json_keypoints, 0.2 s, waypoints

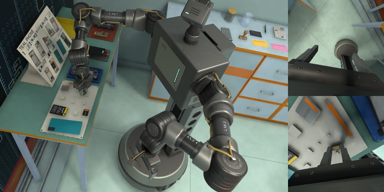R 460 -274 824, 0 0 -100, -87 -49 0, 27. L 408 335 1039, 0 0 -100, 0 -100 0, 110. Base. Camera 738 650 2011, -39 -50 -77, -88 46 15
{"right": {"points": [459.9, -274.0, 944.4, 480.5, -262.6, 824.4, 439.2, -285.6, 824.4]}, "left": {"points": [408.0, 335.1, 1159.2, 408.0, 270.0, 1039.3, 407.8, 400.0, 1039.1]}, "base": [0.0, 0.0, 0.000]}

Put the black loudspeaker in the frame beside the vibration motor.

{"right": {"points": [458.4, -275.6, 957.3, 476.8, -265.4, 837.2, 440.1, -285.9, 837.3]}, "left": {"points": [407.8, 335.0, 1159.3, 407.8, 269.8, 1039.4, 407.6, 399.8, 1039.3]}}
